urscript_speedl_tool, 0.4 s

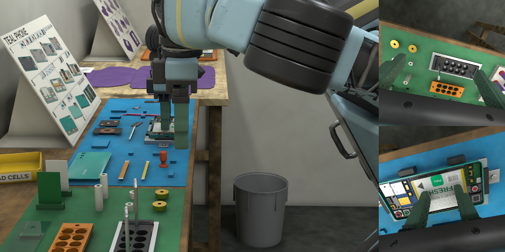R -60 444 1472, 0 100 -1, -4 -1 -100, 40. L -13 296 943, -1 100 1, 0 1 -100, 110. Base. Camera 477, 0 29 96, 100 0 0

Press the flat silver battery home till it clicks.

speedl(in_tool([-0.001, -0.002, 0.028, 0.00, 0.00, 0.00]), a=5) # right
rq_move(163) # right
speedl(in_tool([0.000, 0.000, 0.000, 0.00, 0.00, 0.00]), a=5) # left
rq_move(0) # left
set_base([0.000, 0.000, 0.000])
